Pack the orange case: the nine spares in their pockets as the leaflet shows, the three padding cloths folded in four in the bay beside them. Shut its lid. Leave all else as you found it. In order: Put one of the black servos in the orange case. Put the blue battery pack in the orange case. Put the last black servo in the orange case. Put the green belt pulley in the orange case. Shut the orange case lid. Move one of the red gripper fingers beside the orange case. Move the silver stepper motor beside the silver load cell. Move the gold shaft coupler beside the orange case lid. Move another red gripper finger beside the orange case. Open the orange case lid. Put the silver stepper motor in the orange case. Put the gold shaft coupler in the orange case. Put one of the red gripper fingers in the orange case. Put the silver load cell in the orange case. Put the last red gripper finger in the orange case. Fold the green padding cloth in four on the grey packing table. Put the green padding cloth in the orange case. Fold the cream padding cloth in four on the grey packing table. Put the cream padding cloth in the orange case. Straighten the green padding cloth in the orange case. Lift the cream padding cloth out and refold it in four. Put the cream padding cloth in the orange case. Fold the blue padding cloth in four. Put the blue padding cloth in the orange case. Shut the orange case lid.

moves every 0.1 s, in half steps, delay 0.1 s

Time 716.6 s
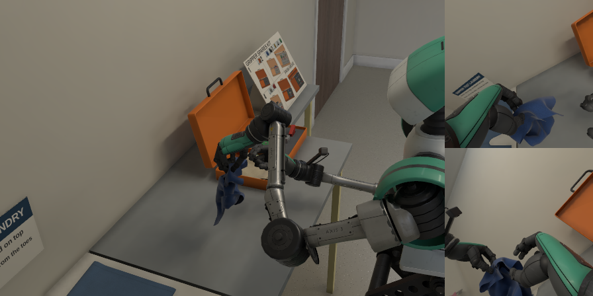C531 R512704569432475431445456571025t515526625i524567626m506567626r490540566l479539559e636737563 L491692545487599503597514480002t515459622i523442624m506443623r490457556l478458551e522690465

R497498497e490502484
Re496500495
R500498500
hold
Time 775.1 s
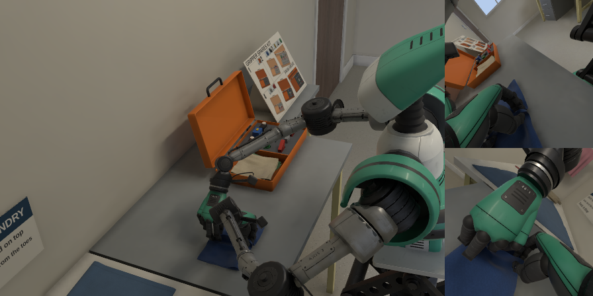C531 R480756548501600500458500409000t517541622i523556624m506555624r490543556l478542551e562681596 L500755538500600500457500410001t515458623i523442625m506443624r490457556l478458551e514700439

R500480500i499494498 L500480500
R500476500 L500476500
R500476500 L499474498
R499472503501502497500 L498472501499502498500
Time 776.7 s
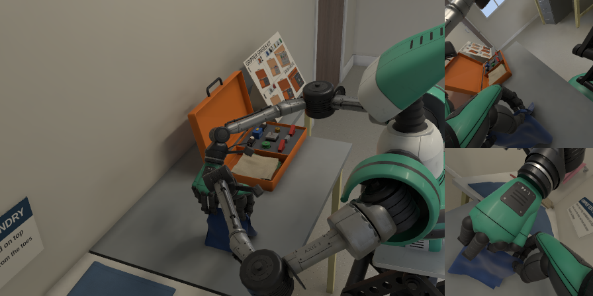C531 R478730549501600500458501409000t516541622i523556624m506555624r490543556l478542551e562669600 L498729539500600499456499410001t515458623i523442625m506443624r490457556l478458551e509692440

R485462505 L483462506
R483462506e489480487 L484462508
R483462506e488478485 L484462508
R482462508 L482462508
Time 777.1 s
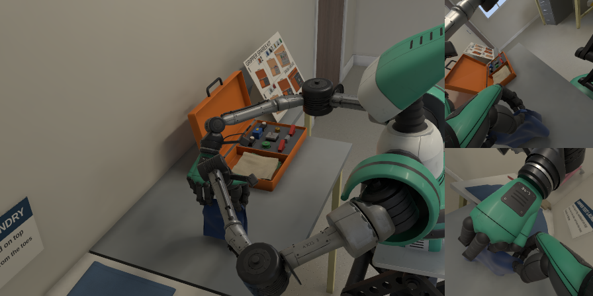C531 R474723551502600500458501409000t516541622i523556624m506555624r490543556l478542551e561666598 L495722540500600499456500410001t515458623i523442625m506443624r490457556l478458551e508689442

R481462507 L482460508
R485468505 L484466508
R487472506 L487472506e493482509
R491478505 L491478503
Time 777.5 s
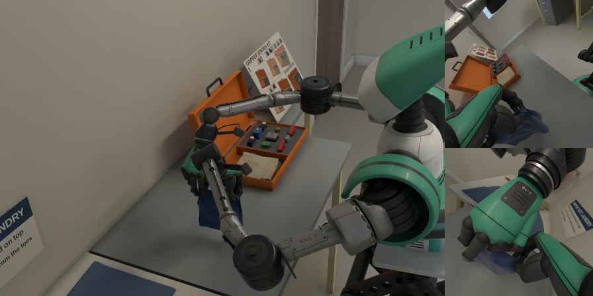C531 R471716552502600500458501409000t516541622i523556624m506555624r490543556l478542551e558663595 L491714542500600499456500410001t515458623i523442625m506443624r490457556l478458551e506687446

R492484503 L494484502
hold
hold
hold
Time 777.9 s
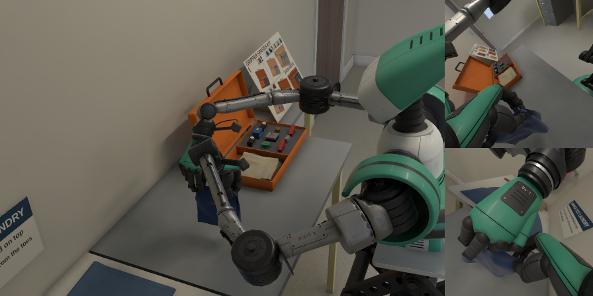C531 R470713553502600500458501409000t516541622i523556624m506555624r490543556l478542551e557662593 L490712542500600499456500410001t515458623i523442625m506443624r490457556l478458551e505684447

hold
hold
hold
hold
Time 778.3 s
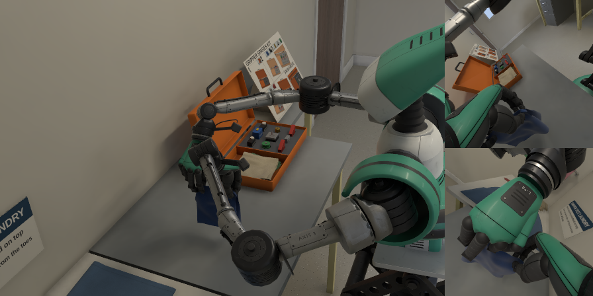C531 R470713553502600500458501409000t516541622i523556624m506555624r490543556l478542551e557662593 L490712542500600499456500410001t515458623i523442625m506443624r490457556l478458551e505684447

hold
hold
hold
B500498500
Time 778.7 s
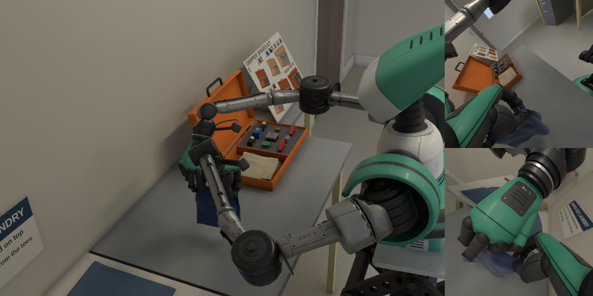C531 R470713553502600500458501409000t516541622i523556624m506555624r490543556l478542551e557662593 L490712542500600499456500410001t515458623i523442625m506443624r490457556l478458551e505684447

B501490500
B503477501
B506462501
B507450501
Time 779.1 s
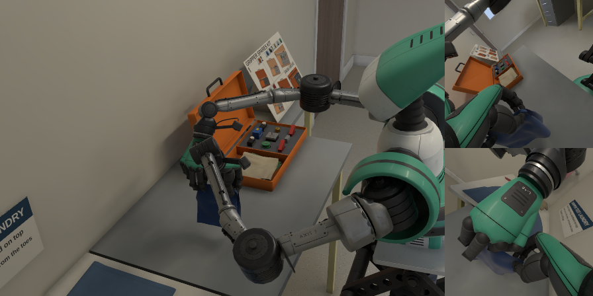C531 R471713557502600501458502409000t516541622i523556624m506555624r490543556l478542551e559662597 L492712546501600500457500410001t515458623i523442625m506443624r490457556l478458551e506684451

B508441501
B509437502
R502498499 B509435502
B508437502
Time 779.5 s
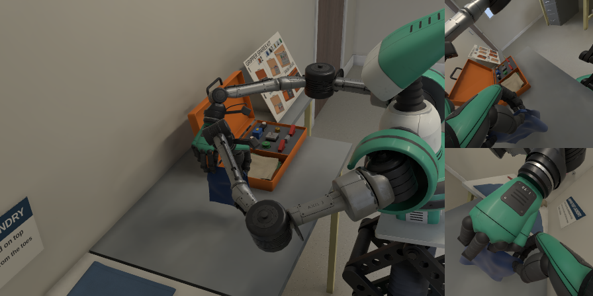C531 R479713581502600500458501409000t516541622i523556624m506555624r490543556l478542551e565662619 L499712570500600499457499410001t515458623i523442625m506443624r490457556l478458551e513684472

B508443501
B507452501
B505463501
B503477501
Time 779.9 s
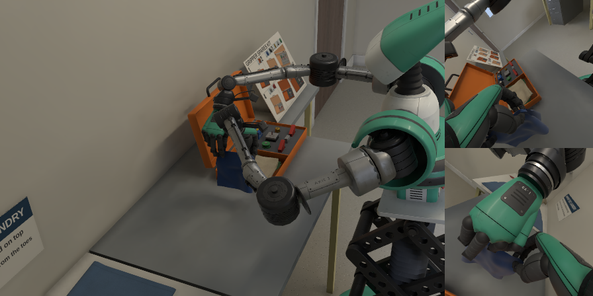C531 R485713602501600500458500409000t516541622i523556624m506555624r490543556l478542551e572662641 L506712591500600499457499410001t515458623i523442625m506443624r490457556l478458551e520684494

hold
hold
hold
hold
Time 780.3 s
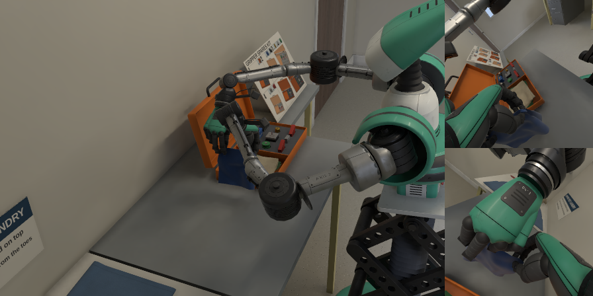C531 R486713604502600500459501409000t516541622i523556624m506555624r490543556l478542551e573662646 L507712594500600499457500410001t515458623i523442625m506443624r490457556l478458551e522684499

hold
hold
hold
hold
